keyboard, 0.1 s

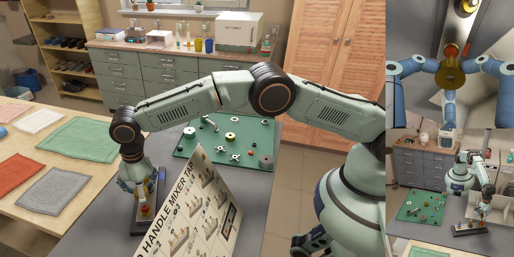R -185 599 502, -2 100 -1, 98 2 -20, 37, tips 0 -26 133, 23 14 132, -24 15 132. Base. Camera 738, -3 59 81, 100 5 0

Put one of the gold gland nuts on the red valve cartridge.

> f8 x15
